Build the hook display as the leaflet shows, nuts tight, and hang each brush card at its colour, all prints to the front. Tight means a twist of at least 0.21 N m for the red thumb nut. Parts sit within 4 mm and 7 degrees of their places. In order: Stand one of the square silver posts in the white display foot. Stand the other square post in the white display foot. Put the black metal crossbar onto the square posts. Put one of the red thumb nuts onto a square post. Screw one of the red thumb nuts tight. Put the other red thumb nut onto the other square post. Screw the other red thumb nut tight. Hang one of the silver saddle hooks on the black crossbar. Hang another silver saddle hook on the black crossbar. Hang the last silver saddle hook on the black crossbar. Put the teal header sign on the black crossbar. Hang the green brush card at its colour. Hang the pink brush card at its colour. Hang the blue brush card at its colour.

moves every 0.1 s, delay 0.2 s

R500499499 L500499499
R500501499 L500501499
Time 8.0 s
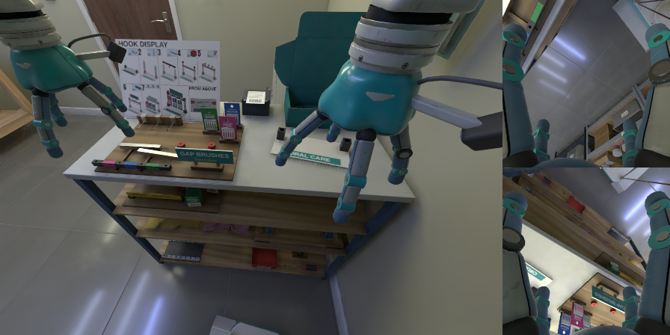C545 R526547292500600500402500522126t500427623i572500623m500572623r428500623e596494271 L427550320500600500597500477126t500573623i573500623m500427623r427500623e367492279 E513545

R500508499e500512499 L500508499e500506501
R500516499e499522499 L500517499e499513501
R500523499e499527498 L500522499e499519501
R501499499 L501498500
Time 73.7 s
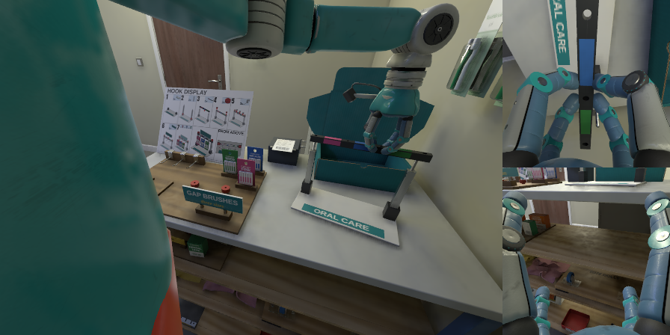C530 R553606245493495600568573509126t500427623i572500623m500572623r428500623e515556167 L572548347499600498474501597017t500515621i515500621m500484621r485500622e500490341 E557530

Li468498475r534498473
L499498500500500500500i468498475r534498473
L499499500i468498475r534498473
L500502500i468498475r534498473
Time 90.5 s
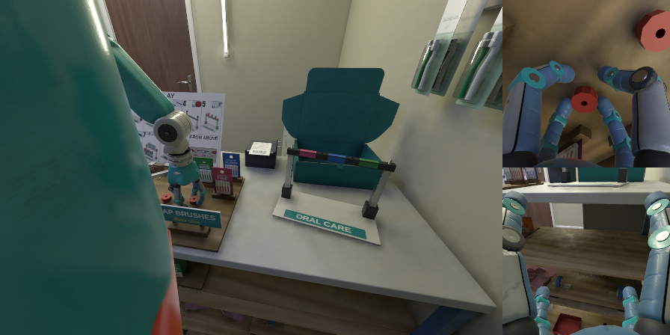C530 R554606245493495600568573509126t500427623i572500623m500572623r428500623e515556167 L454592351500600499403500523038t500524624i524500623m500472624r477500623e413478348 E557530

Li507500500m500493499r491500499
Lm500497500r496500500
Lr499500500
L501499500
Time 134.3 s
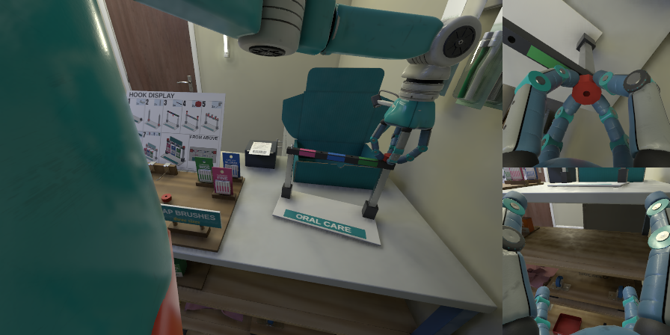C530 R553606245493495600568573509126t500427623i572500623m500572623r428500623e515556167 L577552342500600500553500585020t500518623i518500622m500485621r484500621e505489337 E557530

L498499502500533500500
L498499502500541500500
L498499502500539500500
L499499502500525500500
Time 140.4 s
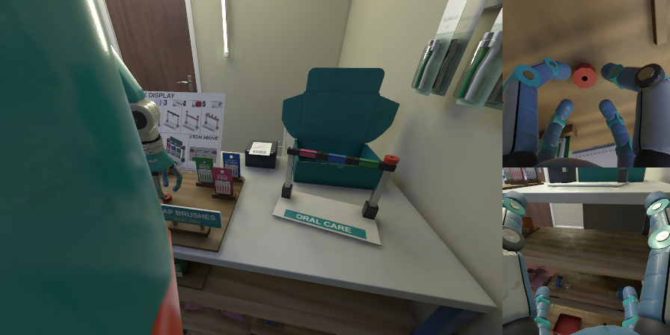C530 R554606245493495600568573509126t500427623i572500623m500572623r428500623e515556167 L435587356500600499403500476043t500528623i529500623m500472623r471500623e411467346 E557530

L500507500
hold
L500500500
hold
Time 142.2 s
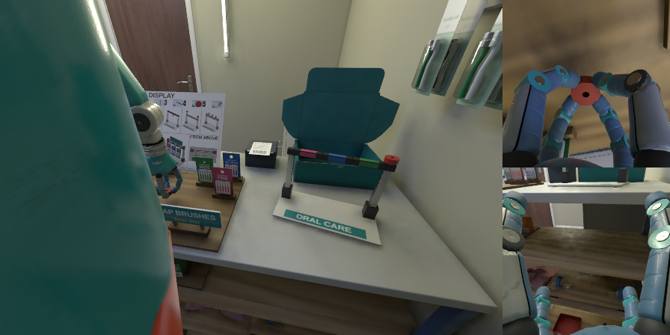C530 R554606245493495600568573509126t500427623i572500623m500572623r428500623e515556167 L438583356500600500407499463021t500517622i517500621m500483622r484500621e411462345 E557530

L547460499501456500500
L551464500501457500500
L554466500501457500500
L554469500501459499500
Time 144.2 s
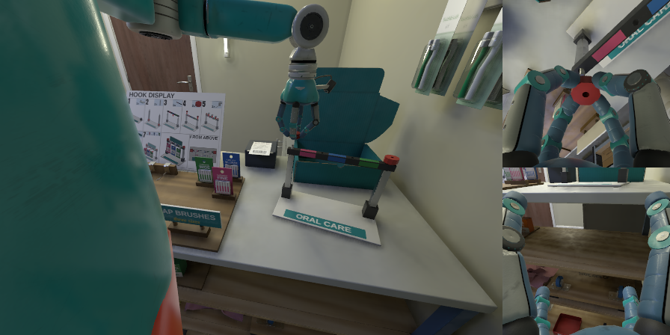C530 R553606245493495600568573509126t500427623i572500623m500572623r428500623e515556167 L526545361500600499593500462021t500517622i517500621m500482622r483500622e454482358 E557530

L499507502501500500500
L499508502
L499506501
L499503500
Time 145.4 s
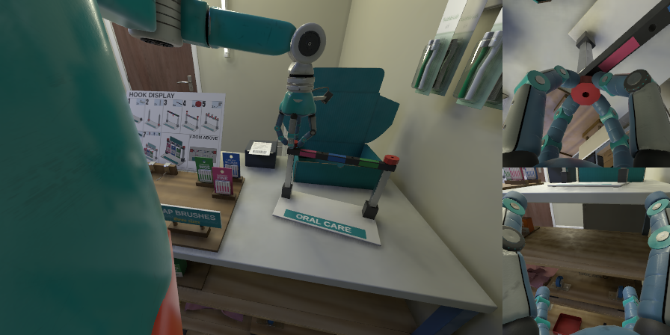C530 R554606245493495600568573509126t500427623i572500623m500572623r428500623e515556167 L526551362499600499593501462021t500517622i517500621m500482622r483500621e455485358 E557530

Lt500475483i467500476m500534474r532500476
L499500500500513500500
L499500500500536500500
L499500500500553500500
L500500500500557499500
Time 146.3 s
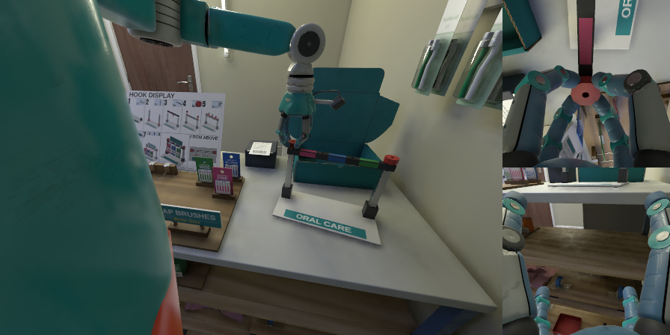C530 R554606245493495600568573509126t500427623i572500623m500572623r428500623e515556167 L526551362500600500528500404020t500517621i517500621m500483622r484500621e455485358 E557530

L500500500500559500500
L500500500500559500500
L500500500500559500500e500497500
Re499501500 L500500499500559500500
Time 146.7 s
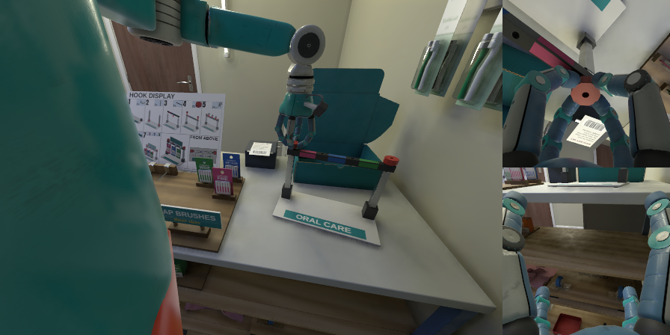C530 R554607245493495600568573509126t500427623i572500623m500572623r428500623e515556168 L526552362499600500444500417020t500517621i517500621m500483622r484500621e455485358 E557530

L500500499500558500500
L500500499500559500500t500478485i470501479m500532478r529501480e501498500
L500500500500559500500t500476483i467501476m500534474r532501477
L500500500500558500500
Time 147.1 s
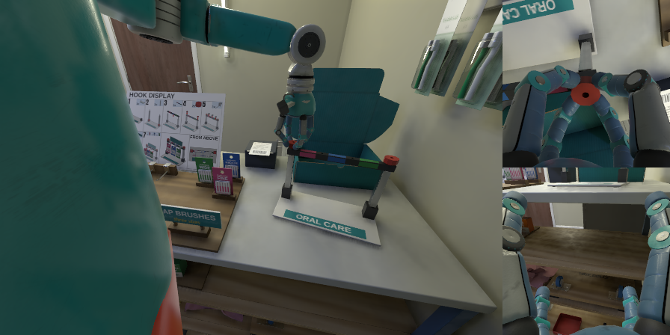C530 R554607245493495600568573509126t500427623i572500623m500572623r428500623e515555168 L526552362499600500400499501020t500517621i517500621m500483622r484500621e455483358 E557530

L499500499500558500500
L499500499500558500500
L499500500500558500500
L499500500500558500500e503497501
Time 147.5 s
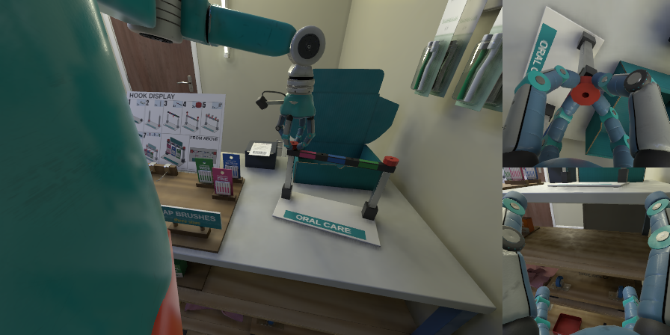C530 R553607245493495600568573509126t500427623i572500623m500572623r428500623e516556168 L526552362500600500429500571020t500516621i517500621m500483622r484500621e455484358 E557530

Re498503499 L499500500500558500500
L499500499500559500500
L500500500500559500500
L500500500500558500500t500478486i470501479m500532478r529501481
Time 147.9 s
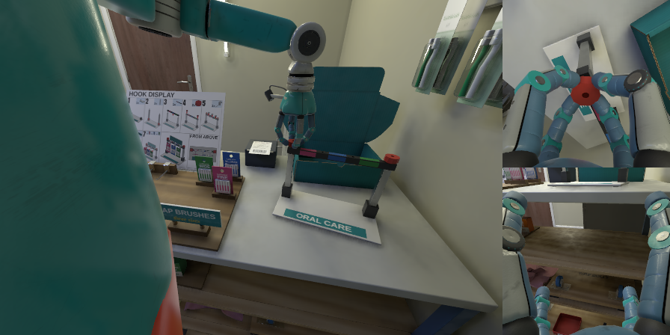C530 R554606245493495600568573509126t500427623i572500623m500572623r428500623e515556167 L525551362499600500519500598020t500516621i517500621m500483622r484500621e455481358 E557530

L500500499500558500500t500476484i467500476m500534475r532500477
L500500499500559500500t500476483m500534474
L500500500500546500500
L499500500500522500500
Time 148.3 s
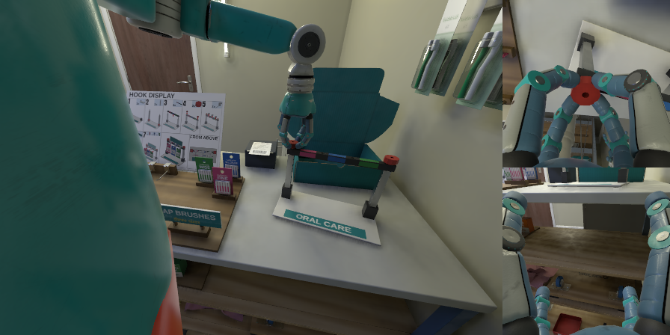C530 R554606245493495600568573509126t500427623i572500623m500572623r428500623e515556167 L526552362499600500582501557020t500516621i517500621m500482622r484500621e455481358 E557530

hold
hold
L500500500500499500500t500481488i473500483m500528482r525500484
L500500500500498500500t500493497i490500496m500511496r510500496
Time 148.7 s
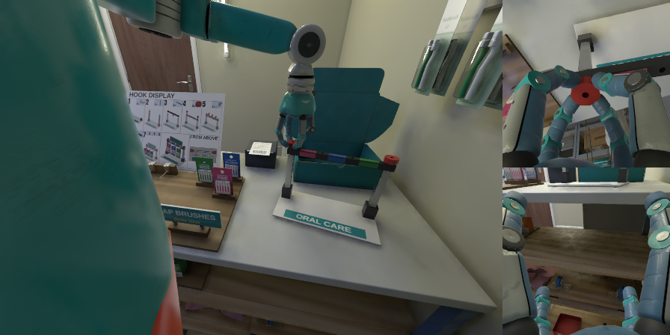C530 R554606245493495600568573509126t500427623i572500623m500572623r428500623e515556167 L526552362499600500598501519020t500516621i517500621m500483622r484500621e455482358 E557530

L500500500500495500500t500501500i501500500m500499500r499500500
L499500500500489500500t500502500i502500500m500498500r498500500
L499501500500470500500t500503500i503500500m500497500r497500500
L499500500500451500500e499499500
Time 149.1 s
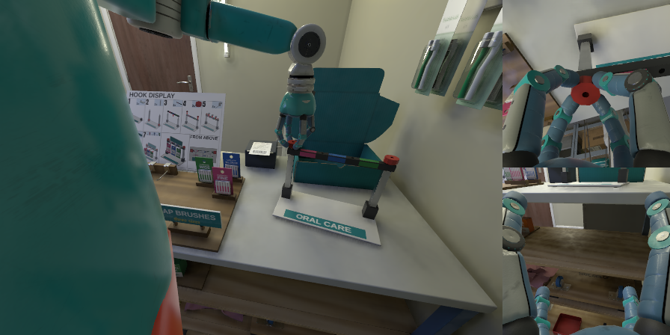C530 R554606245493495600568573509126t500427623i572500623m500572623r428500623e515556167 L526552362499600500598501522023t500518622i519500622m500481622r483500622e456482358 E557530

L500499500500443500500
L500497500500441500500t500500499
L500498499500441500500t500501500i501500500m500499500r499500500
L499498500500441500500t500502501i502500501m500498500r497500501
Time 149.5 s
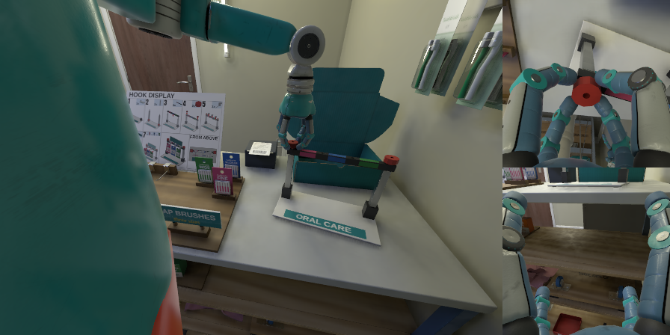C530 R553607245493495600568573509126t500427623i572500623m500572623r428500623e515556167 L526552362499600500558501581029t500521622i521500622m500479622r480500622e455482358 E557530

L499498500500442500500t500503502i502500501e499500500
L499498500500441500500i502500501m500498501r497500501
L500498499500441500500t500502501
L500499499500441501500t500501500
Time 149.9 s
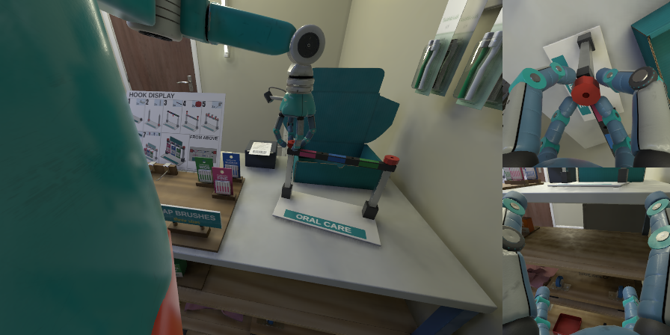C530 R553607245493495600568573509126t500427623i572500623m500572623r428500623e515556167 L525552362499600500485500599032t500522622i523500623m500477622r478500622e455483358 E557530

L499499500500442501500i501500500m500499500r499500500e501499500
L499498500500441500500
L499498500500441500500i501500500
L499499499500441500500
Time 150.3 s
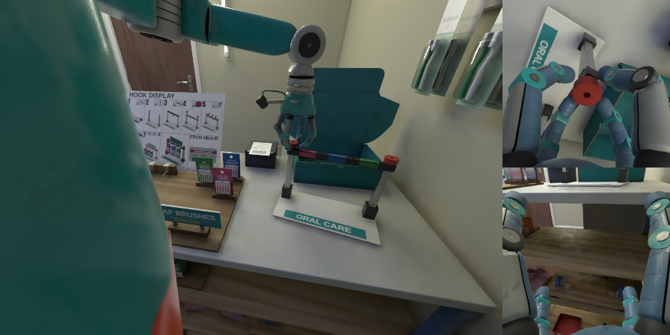C530 R553607245493495600568573509126t500427623i572500623m500572623r428500623e515556167 L525552362499600500409499541035t500524623i524500623m500476623r476500623e455483358 E557530

L500499499501441500500
L500498500500440500500e500501500
L499498500500441500500
L499498500500442500500
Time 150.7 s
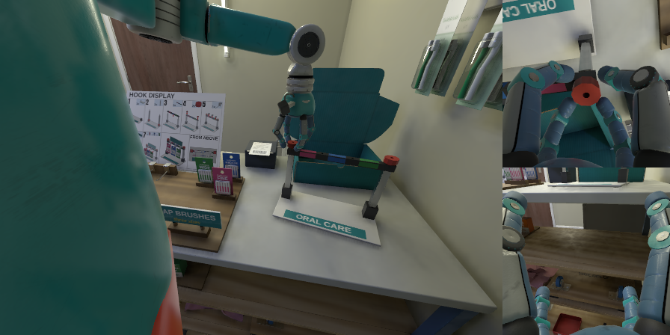C530 R554607245493495600568573509126t500427623i572500623m500572623r428500623e515556167 L525552362499600500406499466036t500524623i525500623m500475623r476500623e455484358 E557530

L499499499500441500500
L500499500500441500500e500499500
L500498500500442500500
L499498500500441500500
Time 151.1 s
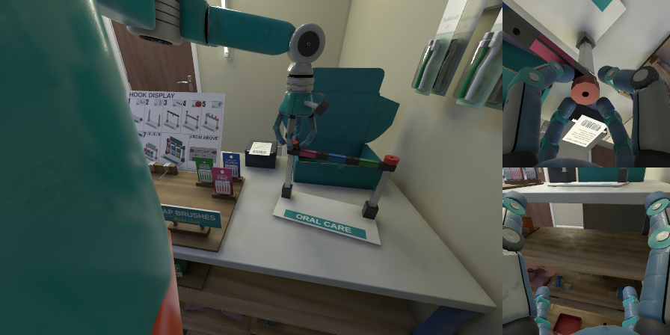C530 R554606245493495600568573509126t500427623i572500623m500572623r428500623e515556167 L525551362499600500468499405036t500524623i525500623m500475623r476500623e454485358 E557530

L499499499500441500500
L499498499500441500500
L500498499500441500500
L500499500500446500500e501500500
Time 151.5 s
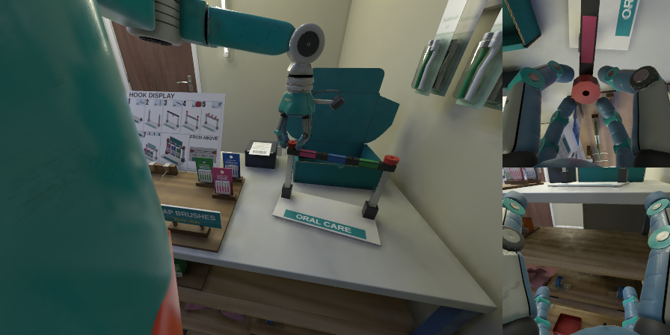C530 R553607245493495600568573509126t500427623i572500623m500572623r428500623e515556167 L525551362499600499561500421036t500524623i525500623m500475623r476500623e454485358 E557530

L499499500500466500500
L499498500501488500500
hold
L500499499500500500500
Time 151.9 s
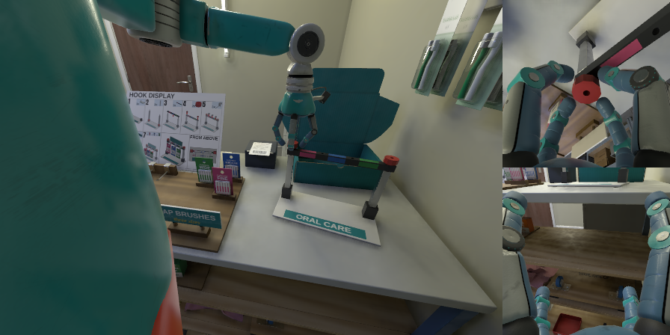C530 R553607245493495600568573509126t500427623i572500623m500572623r428500623e515556167 L525551362500600499596500471036t500524623i525500623m500475623r476500623e454485358 E557530

Lt500496500i496500500m500504500r503500500
Lt500495500i495500500m500505500r504500500
L499499500500502500500i495500500m500505500r504500500
L499499500500504500500t500495500i495500500m500505500r504500500
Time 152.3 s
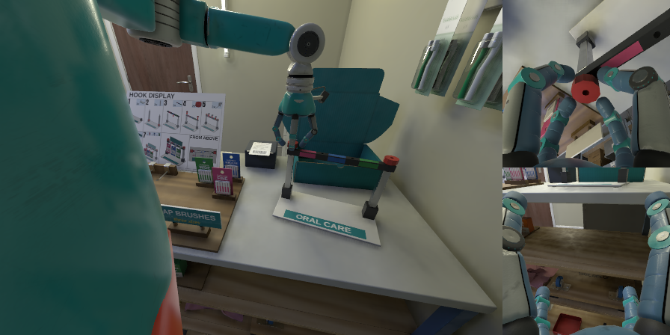C530 R553607245493495600568573509126t500427623i572500623m500572623r428500623e515556167 L525551362499600500596500473032t500522623i523500623m500477623r477500623e454485358 E557530

L499499500500510500500t500499500i495500500m500505500r504500500
L500499500500529500500t500495498i493500497m500507497r506500498
L500499500500548500500t500485492i479500488m500522488r520500489
L500499499500557500500t500476485i468500477m500532477r531500478
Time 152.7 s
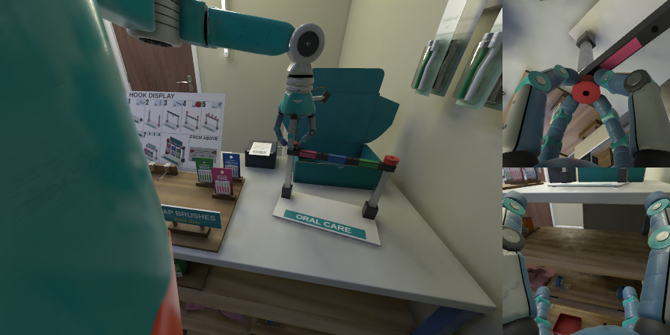C530 R553607245493495600568573509126t500427623i572500623m500572623r428500623e515556167 L525551362499600500588500453025t500519623i519500624m500481624r481500623e454485358 E557530

L500498499500560500500t500476485i468500477m500532477r531500478
L499498499500560500500t500479487i471500480m500529480r528500481
L499497499500559500500t500482490i475500485m500525485r524500486e502494501
L499497500500559500500i475500484m500525484r524500485
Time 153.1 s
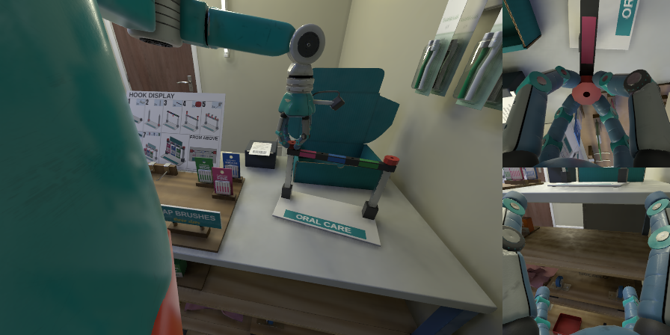C530 R553607245493495600568573509126t500427623i572500623m500572623r428500623e515556167 L525552362499600500521500402021t500517622i517500622m500483622r483500622e454485358 E557530

L500497500500559500500
L499498500500559500500
L499498499500559500500
L499498499500558500500
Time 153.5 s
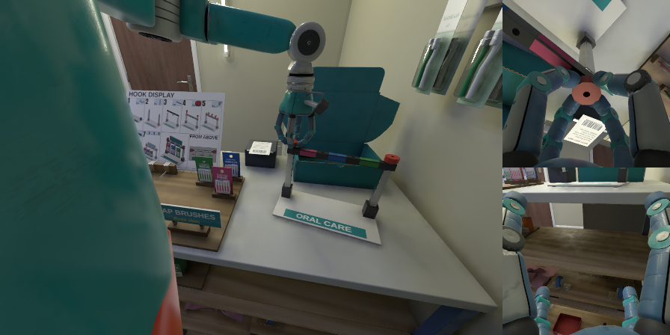C530 R553606245493495600568573509126t500427623i572500623m500572623r428500623e514556167 L525551362499600500437500422021t500518622i517500622m500483622r483500622e454483358 E557530

L499498500499559500500
L499498500500559500500e500497500
L499498499500559500500
L499498499500559500500
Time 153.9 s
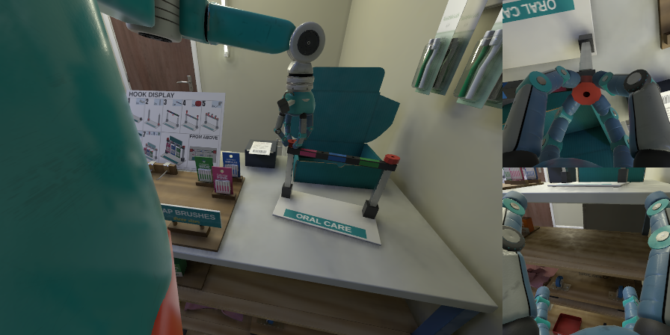C530 R553606245493495600568573509126t500427623i572500623m500572623r428500623e514556167 L525551362499600499401499488021t500518622i517500622m500483622r483500622e454483358 E557530

L499498500500559500500
L499498500500559500500i475501484e501497500
L499498500500559500500i475501484r524501485
L499498500500559500500i475501484r524501485
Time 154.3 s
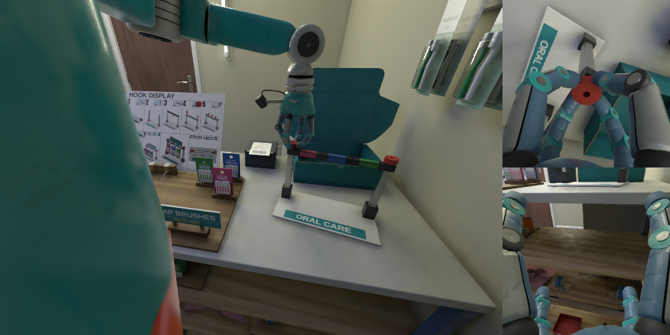C530 R553607245493495600568573509126t500427623i572500623m500572623r428500623e515556167 L525552362499600500428500569021t500518622i517500622m500483622r483500622e455483358 E557530

L499498499500560500500
L499498499500560500500
L499498499500559499500e501495501
L499498500500559499500
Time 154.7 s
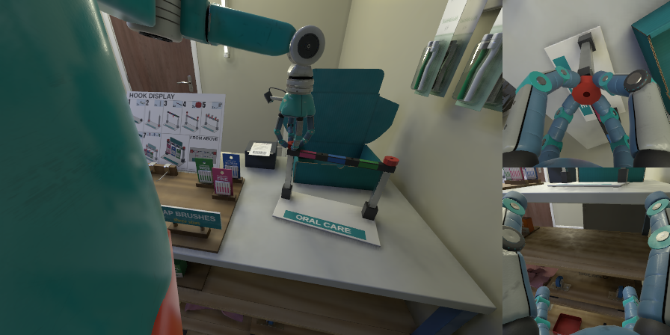C530 R553607245493495600568573509126t500427623i572500623m500572623r428500623e516556167 L525552362499600500519501598021t500518622i517500622m500483622r483500622e455483358 E557530

L499498500500559500500
L500498500500558500500
L500498499500554500500
L500498499500534500500
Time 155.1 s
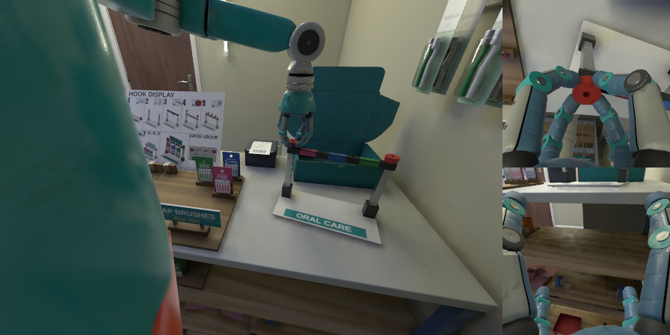C530 R553606245493495600568573509126t500427623i572500623m500572623r428500623e514556167 L525551362499600500588501547021t500518622i517500622m500483622r483500622e455481358 E557530

L500498499500513500500
hold
hold
hold
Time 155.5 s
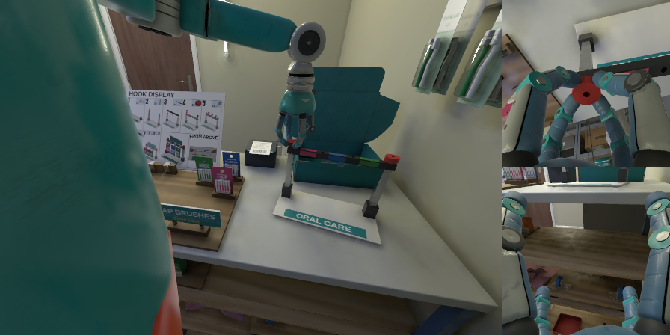C530 R554606245493495600568573509126t500427623i572500623m500572623r428500623e514556167 L525551362499600500598501518021t500518622i517500622m500483622r483500622e455481358 E557530

Li475501484m499525484r524501485
Lt500481489i475501484m499525484r524501485
L500497499i475501484m499525484r524501485
Li475501484m499525484r524501485
Li475501484r524501485
Li475501484r524501485
Li475501484r524501485
Lt500490495i486501493m500514493r513501494
L499498499500499500500t500501500i499500500m500501500r501500500
L499498499500497500500t500502500i501500500m500499500r499500500
L499498499500494500500t500502500i502500500m500498500r498500500
L500498500500481500500t500503499i503500499m500497499r497500499
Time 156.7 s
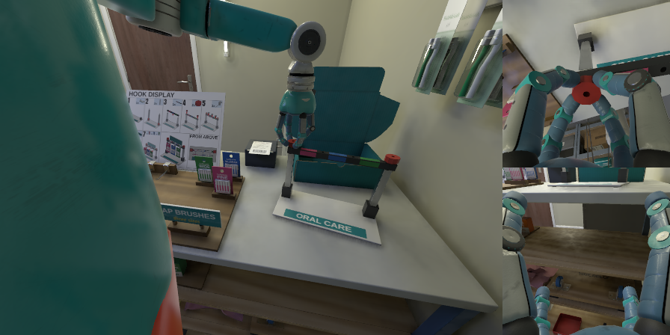C530 R554606245493495600568573509126t500427623i572500623m500572623r428500623e514556167 L525551362499600500598501519024t500519623i518500623m500482623r481500622e455481358 E557530

L500498500500461500500
L499499500500447500500t500502500m500498500e500498500
L499500500500442500500i503500501m500497501r498500501
L500499500500440500500t500501501i503500501m500497501r498500501
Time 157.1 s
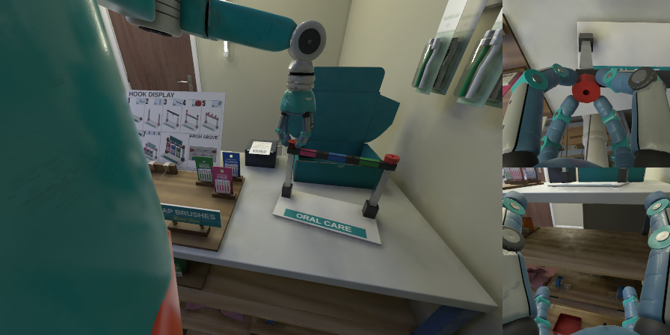C530 R553606245493495600568573509126t500427623i572500623m500572623r428500623e515555167 L525550362499600499582501557030t500522622i521500622m500479622r479500622e455481358 E557530

L500499499500441500500t500501501r498500501
L499499499500442500500m500498500
L499499499500441501500t500501500r498500500
L499499500500441501500i501500500e501499500
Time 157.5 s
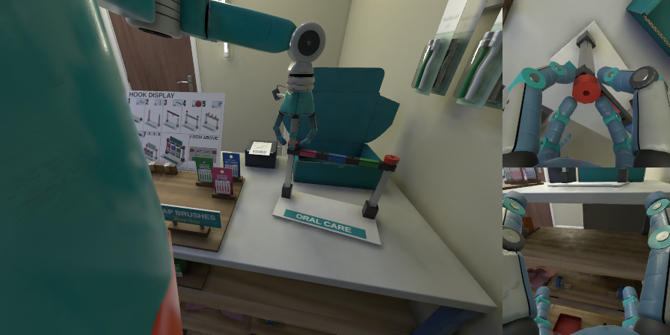C530 R554606245493495600568573509126t500427623i572500623m500572623r428500623e515556167 L526551362500600500507501600034t500524623i524500623m500477623r477500623e455482358 E557530

L500499500500441500500r499500500
L500498500501441500500
L499499499500441500500
L500499500500441500500
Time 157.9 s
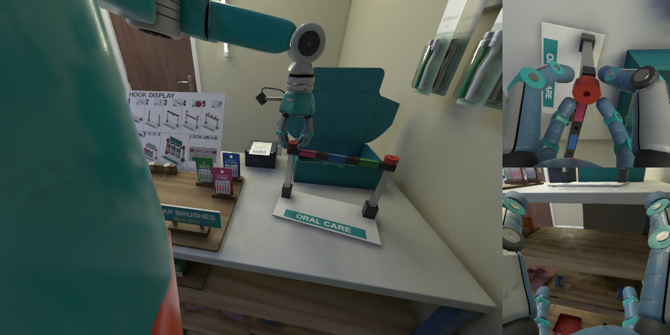C530 R553606245493495600568573509126t500427623i572500623m500572623r428500623e515556167 L525551362499600499436500577035t500524623i524500623m500476623r476500623e455482358 E557530

L500499500500440500500
L500498500500442500500e500499500
L499498499500441500500
L499498500500441500500
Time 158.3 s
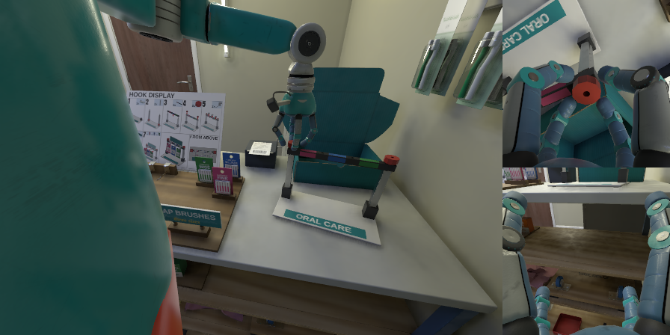C530 R553606245493495600568573509126t500427623i572500623m500572623r428500623e515556167 L526551362499600500401499487036t500525623i525500623m500475623r476500623e455483358 E557530

L500499500500442500500
L500499500500441500500
L499499499500441500500
L499499499500441500500e500500500
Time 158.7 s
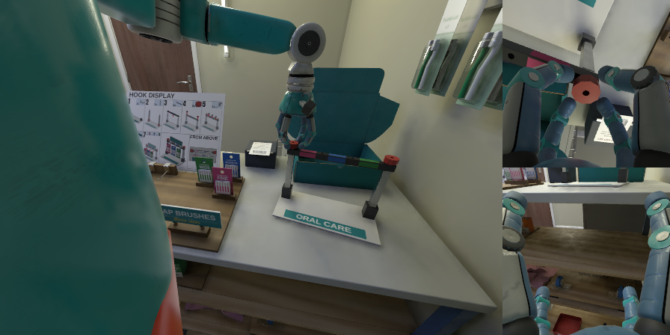C530 R554607245493495600568573509126t500427623i572500623m500572623r428500623e515556167 L526551362499600500447499415036t500525623i525500623m500475623r476500623e455484358 E557530

L500499500500441500500
L500499500500441500500
L500499499500441500500
L499499499500441500500
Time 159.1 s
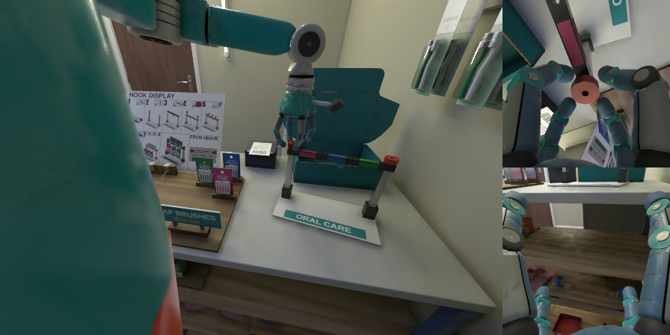C530 R553607245493495600568573509126t500427623i572500623m500572623r428500623e515556167 L526551362499600500521500402036t500525623i525500623m500475623r476500623e455485358 E557530

L499499500500441500500e500501500
L500499500500454500500
L500498500500478500500
hold
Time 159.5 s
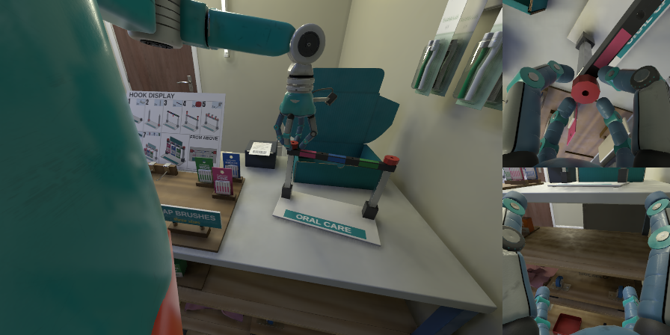C530 R554607245493495600568573509126t500427623i572500623m500572623r428500623e515556167 L526552362499600499589500455036t500525623i525500623m500475623r476500623e454486358 E557530

hold
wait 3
L499499500
hold
hold
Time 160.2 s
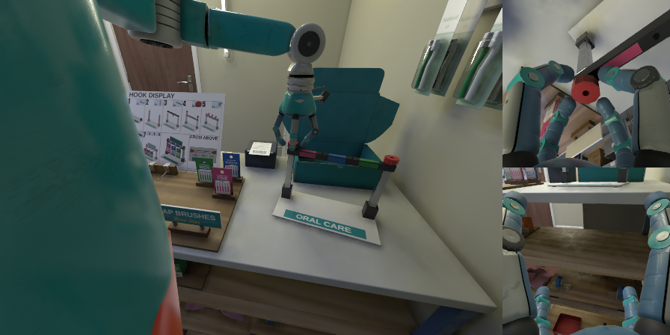C530 R553607245493495600568573509126t500427623i572500623m500572623r428500623e515556167 L526551362500600499596500473036t500525623i525500623m500475623r476500623e454486358 E557530

L500499500
hold
Lt500496500i496500500m500505500r504500500
L500499499500501500500
L500499499500503500500t500496500i496500500
L499499500500505500500t500496500i495500500m500505500r504500500
L499498500500518500500t500496500i495500500r504500500
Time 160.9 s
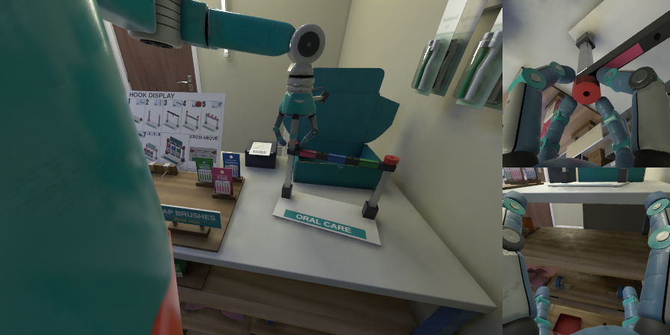C530 R553607245493495600568573509126t500427623i572500623m500572623r428500623e515556167 L526552362499600499596500472029t500521623i522500623m500479623r478500623e455486358 E557530

L499499500500540500500t500498500m500501500
L500499500500554500500t500495498i493500497m500508497r506500498
L500499499500558500500t500485492i479500487m500523487r521500488e501497500
L500499499500559500500t500477485i468500477m500533476r532500477
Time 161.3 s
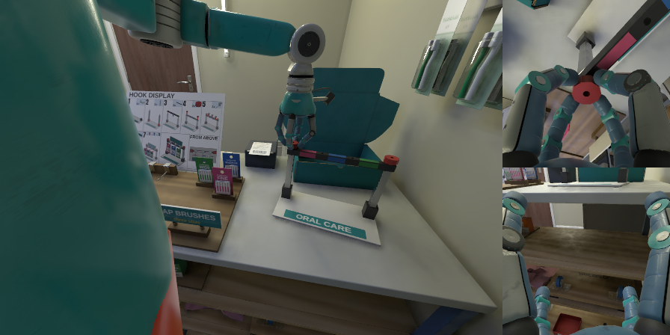C530 R553607245493495600568573509126t500427623i572500623m500572623r428500623e515556167 L526551362499600499577500436025t500519623i519500624m500481624r481500623e455486358 E557530

L500498500500560499500t500477485i468500477m500533476r532500477
L499498500500559499500t500477485i468500477m500533476r532500477
L499498500500558500500t500476484i467500475m500535474r533500475e501495501
L500498499500559500500i466500474m500535473r534500475
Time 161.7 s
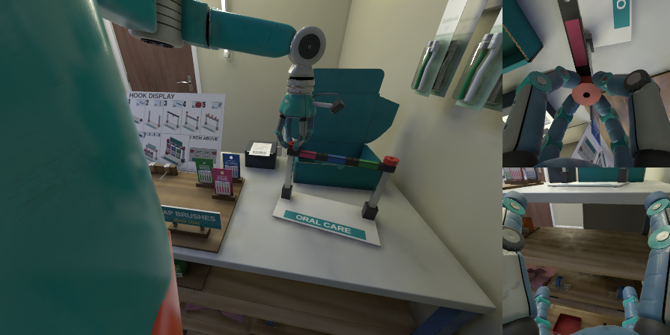C530 R553607245493495600568573509126t500427623i572500623m500572623r428500623e516556167 L526552362499600500499500400020t500517622i517500622m500483622r483500622e454485358 E557530

L500497499500559500500
L500498500500558500500r534500474
L500498500500558500500
L499498499500559500500
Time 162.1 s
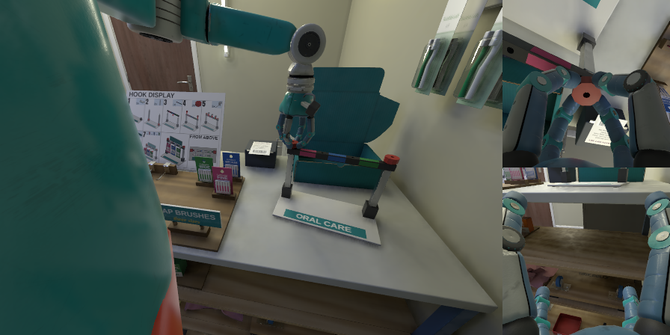C530 R554606245493495600568573509126t500427623i572500623m500572623r428500623e515556167 L526551362499600500429499430020t500517622i517500622m500483622r483500622e455483358 E557530

L499498499500559500500
L500498500500559500500e500496500
L500498500500559500500
L500498500500558500500
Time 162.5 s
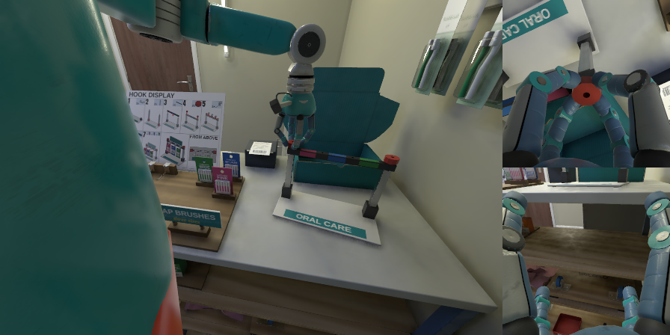C530 R553606245493495600568573509126t500427623i572500623m500572623r428500623e515556167 L525552362499600500400499510020t500517622i517500622m500483622r483500622e455483358 E557530

L499498499500560500500
L499498499500559500500
L500498500500559500500e500497500
Re499501500 L500498500500559500500
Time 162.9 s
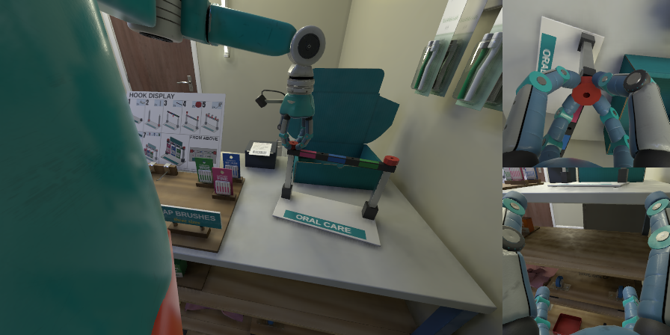C530 R554607245493495600568573509126t500427623i572500623m500572623r428500623e515556167 L526552362499600500445500583020t500517622i517500622m500483622r483500622e455483358 E557530

L500498499500559500500
L499498499500558500500
L499498500500559500500e499497500
L500498500500560500500
